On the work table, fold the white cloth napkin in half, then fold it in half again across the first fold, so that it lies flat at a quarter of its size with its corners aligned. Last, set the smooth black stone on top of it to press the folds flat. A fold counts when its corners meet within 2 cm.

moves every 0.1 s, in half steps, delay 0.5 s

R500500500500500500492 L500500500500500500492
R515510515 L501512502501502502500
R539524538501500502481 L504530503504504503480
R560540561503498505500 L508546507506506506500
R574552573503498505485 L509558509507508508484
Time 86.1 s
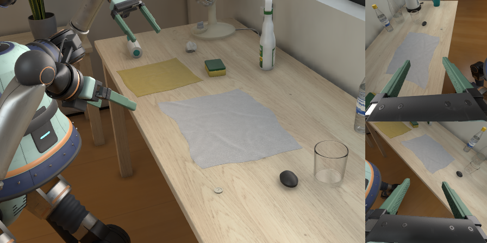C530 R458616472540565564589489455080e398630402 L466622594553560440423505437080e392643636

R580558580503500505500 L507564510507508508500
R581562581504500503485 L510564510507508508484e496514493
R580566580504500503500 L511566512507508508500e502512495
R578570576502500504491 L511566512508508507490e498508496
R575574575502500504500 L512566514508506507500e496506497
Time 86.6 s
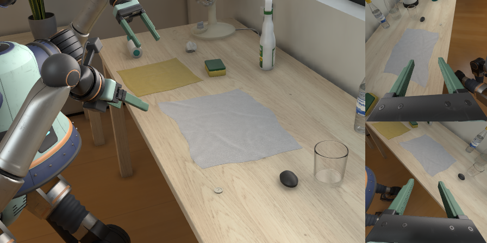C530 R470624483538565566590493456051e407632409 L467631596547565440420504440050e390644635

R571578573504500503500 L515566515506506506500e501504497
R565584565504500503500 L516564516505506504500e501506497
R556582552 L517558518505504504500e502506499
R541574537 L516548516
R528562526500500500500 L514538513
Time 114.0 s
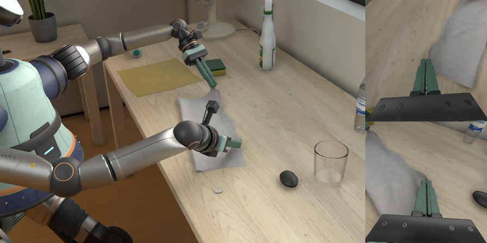C530 R525672521554555564577500436002e429650451 L514673615547569445424500435001e416648639

R434502492 L436502492e448524488
R449512494 L449512494e461522487
R461514496 L460514494e464518488
R478510498 L477508496e483508493
hold
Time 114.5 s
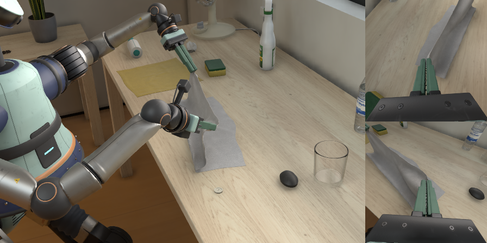C530 R506659518554555564577500436002e423652435 L495660613548569446425501434001e402652638

hold
hold
hold
hold
hold
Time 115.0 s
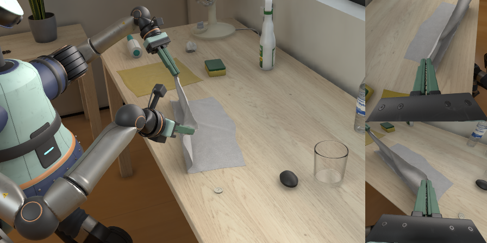C530 R496661517553555564577500436002e419656430 L485663611547569446424500435001e395656636

hold
hold
R498500501
hold
hold
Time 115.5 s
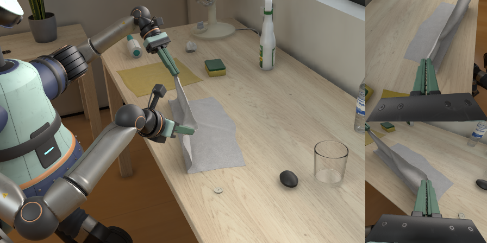C530 R496662517553555564577500436002e419656430 L485663611547569445424500435001e395656636

hold
hold
hold
hold
hold
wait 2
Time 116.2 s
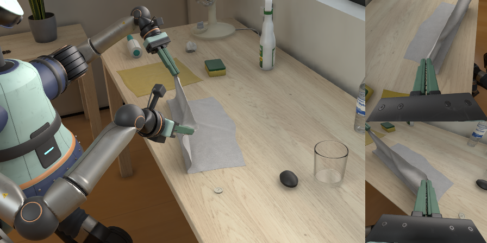C530 R496662517553555564577500436002e419656430 L485663611547569445424500435001e395656636

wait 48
R523502501 L528502501
R549506503 L556504502
R568514504 L574516505
R574524505 L580526509e562486509
R575542507 L580542509
R570558507 L573554508
R558564507 L558560507
R544560506 L545560507
R532552505 L533552507
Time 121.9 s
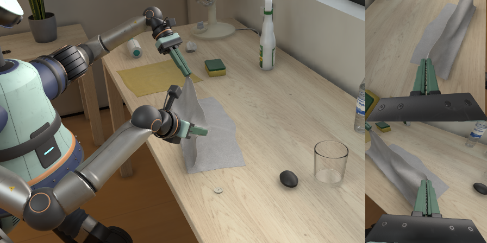C530 R509664518553555565577501437002e424654437 L499666612547569445424500435001e406652639

R523542504 L523540505e517504498
R512524500 L512522500e508506498
Le502504499
R500500500 L500500500
hold
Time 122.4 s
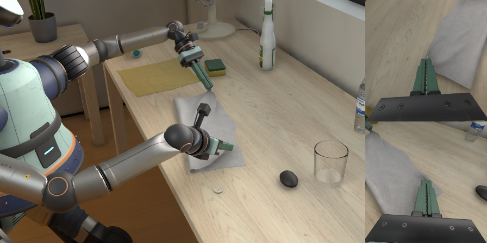C530 R523680520553555565577501436002e427655451 L514681614547569445424500435001e416649639

R502500499
R505500497 L501500497
R511498494 L503500496
R512498493 L504500495
R511500494 L504500495
hold
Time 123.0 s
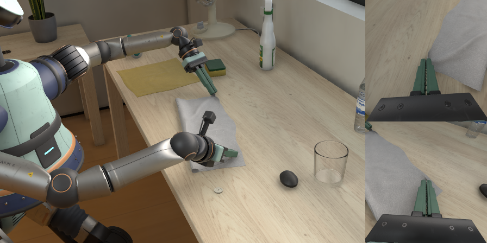C530 R525683520553555565577500436002e427656454 L516684614547569445424500435001e417650639

R502500499
hold
hold
hold
hold
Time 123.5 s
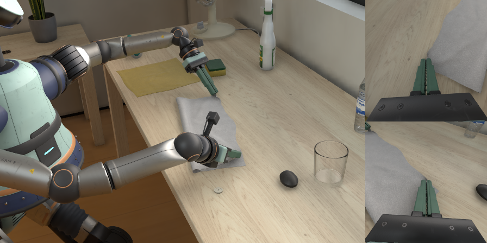C530 R527682518553554565577501436002e428654456 L516684613547569445424500435001e418650639

R500500500500500500514 L500500500500500500514
hold
hold
hold
hold
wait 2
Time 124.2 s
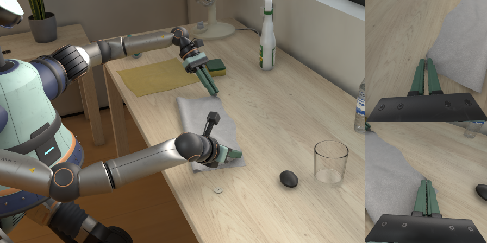C530 R528682518553554565577500436002e428654456 L516684613547569445424500435015e418650639

hold
L500498500
R502490499 L500488500
R500478500 L500478500
R497468504 L498472496
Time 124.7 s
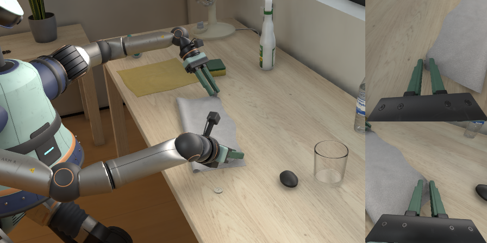C530 R528682518553555565577500436016e428654456 L516684613547569445424500435015e418650639

R494470506500500500492 L493470492500500500493
R485480518 L483480482
R474492528500500500489 L475492470500500500487
R471504530 L474504469e476516497
R475512525 L476512472
R485510518 L486510483
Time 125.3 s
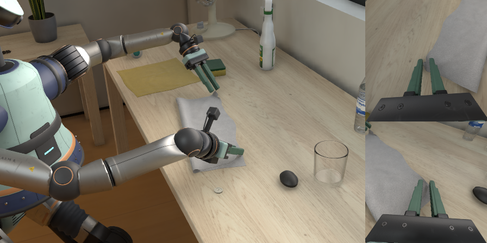C530 R527677519553554565577500436015e429652455 L516679613547569445424500435015e418649639

R494504506
hold
hold
R504502495 L507500510
R510504490 L515500519
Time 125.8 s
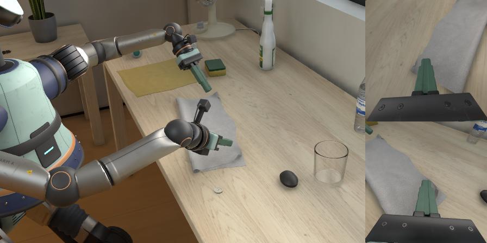C530 R521677525553555565577500436000e427654452 L510678606547569445424500435000e412651639

R515506485 L522502527
R516506484 L525502530
R518510483 L526508531
R519512481 L523512530
R519514481 L521516525
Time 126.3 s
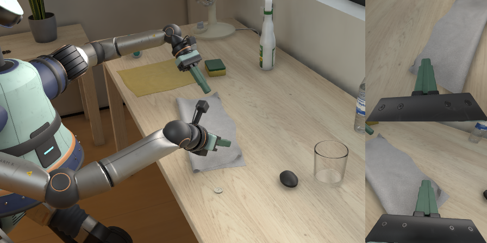C530 R522678524553555565577500436000e428654452 L511679608547569445424500435000e413651639

R516516484 L515520519e517502498
R510516490 L509520513e510508497
R507514492 L503518505
L501510502
R502502499
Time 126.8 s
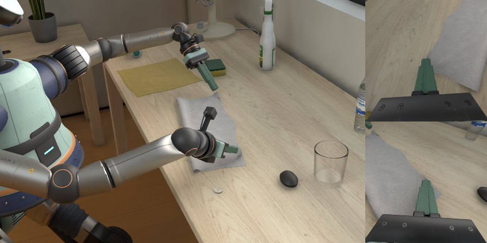C530 R527681519553554565577501436000e428653455 L518681615547569445424500435000e420648639

L500500500
hold
hold
R500502500 L500502500
R500504500 L500504500
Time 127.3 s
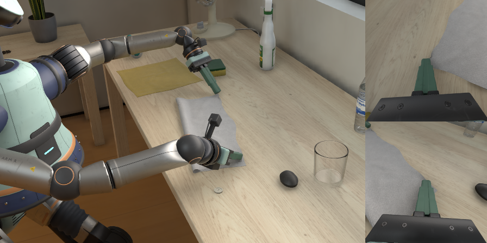C530 R528683518553554565577501436000e429653457 L519684617547569445424500435000e421649638

R500504500 L500506500
R500504500 L500506500
R500506500 L500504500
L500504500
R500506500 L497506499
L495506498
L493508499
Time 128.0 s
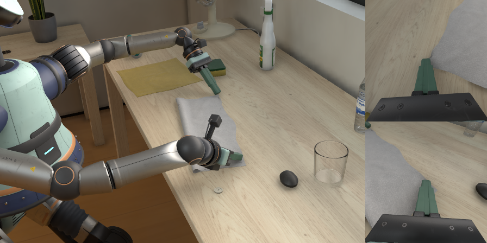C530 R528684518553554565577500436000e429653457 L519686617547569445424500435000e421649638

L491508500
hold
R500508500
hold
hold
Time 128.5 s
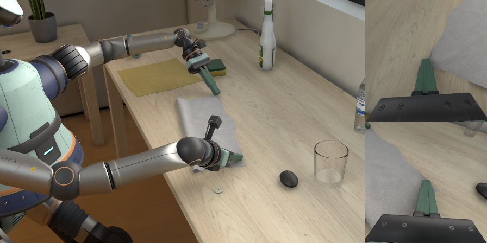C530 R528684518554554565577500436000e428654457 L518686617548568445424501435000e420650638

R488478495496500502510 L497492499
R474452489497500504520 L498474496502500504514
R450446479496502505500 L500458488
R427462471494502506520 L502456483500500500525
R415482469494502506500 L503460480
R415498469494502506500 L503464476500500500516
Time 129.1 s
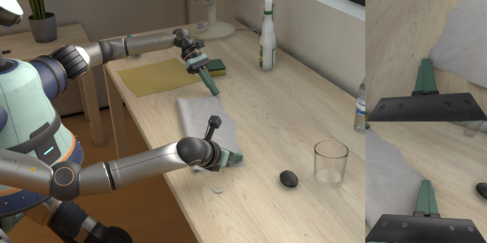C530 R528683517553555565577500436003e428654455 L518686617547569445424500435000e419650639

R431514474494500506500 L503472476
R452526483496500505500 L503478480e506502499
R473524492 L502488487
R489512497
hold
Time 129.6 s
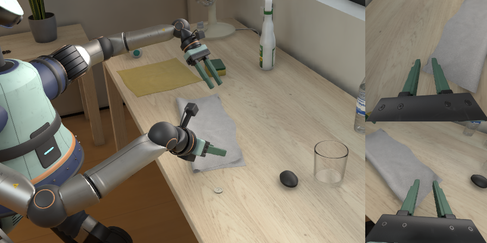C530 R509675510553560560575500434032e421655433 L518675612547569445424500435036e420647639

L500500500
L500500500500500500487
L480502497
L450506491501502502473
R500500500 L421512488
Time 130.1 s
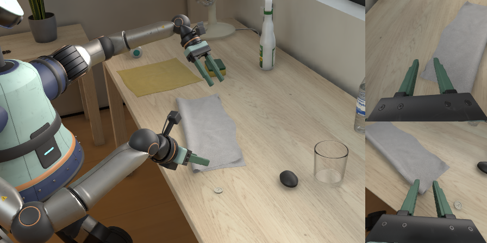C530 R502679508552562559575500434032e418658428 L518672609547569446424500435036e421647639

L405518488501500502484e414536492
L406524487501500502500e415534487
L420530487501502502500e425528484
L438534491e443522483
L456534494499502503500e460518485
L473532496
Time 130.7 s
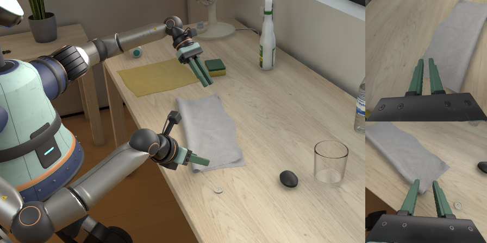C530 R502679508551562559575500434032e418658428 L506674608546570446424500435003e407652639

L486530496
L492520498
L496510500
L496504500
L493500499
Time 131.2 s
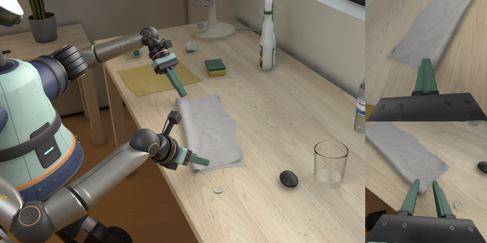C530 R502679508551562559575500434032e418658428 L489682605545571446424499435000e392658635

L490498499
L490500499
L490500499
L490500499
hold
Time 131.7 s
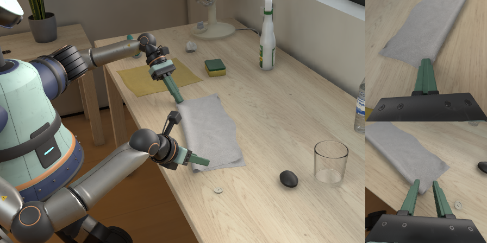C530 R502679508551562559575500434032e418658428 L487686605545571446423499436000e390659634

hold
hold
hold
L500502500
L500504500
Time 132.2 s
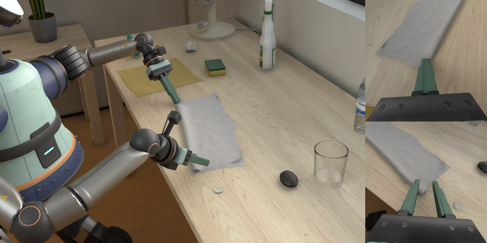C530 R502679508551562559575500434032e418658428 L484685604545571446423499436000e388659633

L500504500
L500504500
L500506500
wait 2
L504484498
L511462496501500502515
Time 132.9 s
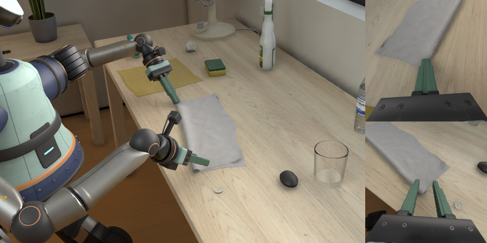C530 R502679508552562559575500434032e418658428 L484686604545571446423499436000e388659633

L524446489
L536442483500500500528e545480519
L541452480e554484516
L541464482500500500519
L537472484
L530480488
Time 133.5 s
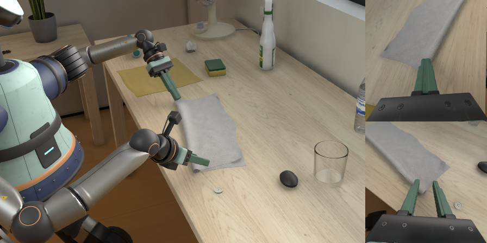C530 R502679508551562559575500434032e418658428 L487679603545572446424499436008e391656635

L517490493
hold
hold
L519494469499494498500
L542488434498490496500e537488505
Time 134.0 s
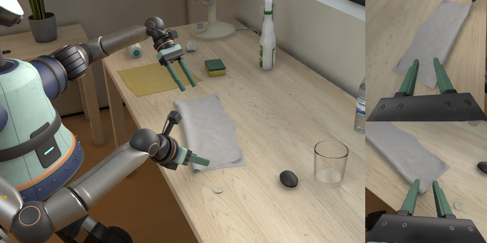C530 R502679508551562559575500434032e418658428 L497669599544572446424499436036e404651639

L552486408497486495500e555482504
R500500500 L559484395497484495500
L559484386497482495500
L557486380495482496500
L551490381496482497500
